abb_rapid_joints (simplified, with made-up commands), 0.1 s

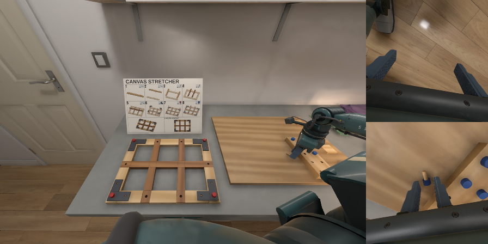R joints 89 104 -107 91 -90 73 -39, 270 -616 875, 0 0 -100, 44 -90 0, 26. L joints -15 31 -55 40 -145 8 -154, 21 369 402, 1 -1 -100, -1 100 -1, 110. Torso joints 404. Base. Head -20 39. Camera 110 -29 1343, 73 -27 -63, -34 -94 0
T_ROB_R: MoveAbsJ [89.2,103.6,-106.9,91.2,-90.2,72.6,-38.8], v10, fine, tool0;
T_ROB_R: g_MoveTo 26.0;
T_ROB_L: MoveAbsJ [-14.7,30.5,-54.5,40.1,-144.8,7.6,-154.5], v10, fine, tool0;
T_ROB_L: g_MoveTo 110.0;
Set_torso [403.8];
Set_base [0.0,0.0,0.0];
Set_head [-20.0,39.2];

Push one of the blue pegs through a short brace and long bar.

T_ROB_R: MoveAbsJ [88.2,102.8,-108.6,90.5,-89.7,69.9,-38.8], v100, fine, tool0;
Set_head [-19.9,39.3];
